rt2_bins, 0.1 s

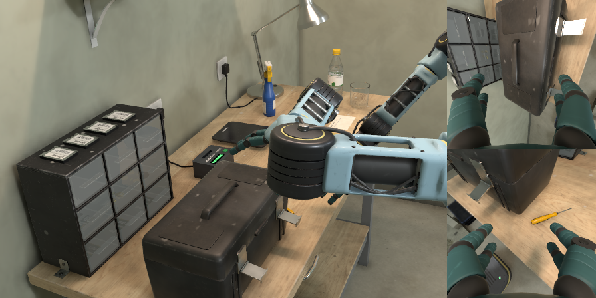R 467 -219 97, 52 52 -67, 64 -76 -9, 90, tips 18 -53 131, 19 53 131, -19 52 131, -19 -52 131. L 522 51 298, 61 0 -79, -79 0 -61, 112, tips 18 66 131, 19 -66 131, -19 -66 131, -19 66 131. Camera 99 972 863, 43 -78 -45, -89 -46 -7

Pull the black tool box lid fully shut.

0 127 128 128 128 128 128 50 128 128 128 128 128 128 128 128 128 128 128 128 128 128 128 128 128 128 0 128 128 128 128 128 128 128 128 128 128 128 128
